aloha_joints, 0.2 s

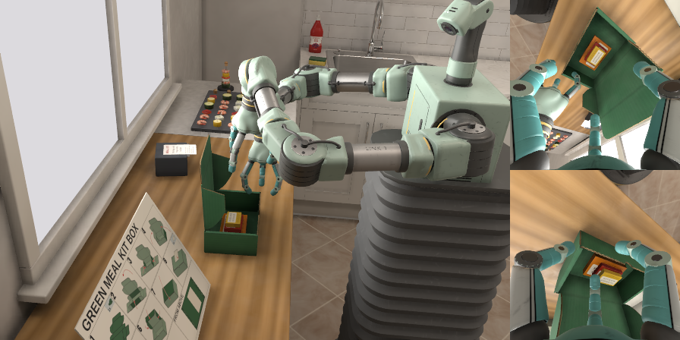R joints 79 28 -87 98 112 -97 7, 501 -78 981, -1 15 -99, -3 99 15, 66, tips 0 -41 146, 36 21 147, -35 20 147. L joints 85 15 -66 88 131 -137 7, 545 36 1141, 10 -6 -99, 40 92 -2, 117, tips 0 67 147, 57 -33 147, -57 -33 147. Torso joints 467. Base. Camera 456 1244 1765, 4 -88 -48, -100 -8 5
[1.486, 0.260, -1.148, 1.528, 2.284, -2.388, 0.119, 0.83, 0.000, 0.067, 0.147, 0.057, -0.033, 0.147, -0.057, -0.033, 0.147, 1.377, 0.490, -1.522, 1.704, 1.963, -1.696, 0.125, 0.46, 0.000, -0.041, 0.146, 0.036, 0.021, 0.147, -0.035, 0.020, 0.147, 0.467, 0.000, 0.000, 0.000]

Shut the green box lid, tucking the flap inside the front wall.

[1.555, 0.071, -1.128, 1.200, 2.206, -2.455, -0.058, 0.83, 0.000, 0.067, 0.147, 0.058, -0.034, 0.147, -0.058, -0.034, 0.147, 1.272, 0.654, -1.395, 1.760, 1.961, -1.564, -0.067, 0.47, 0.000, -0.041, 0.146, 0.036, 0.020, 0.147, -0.035, 0.021, 0.147, 0.467, 0.000, 0.000, 0.000]
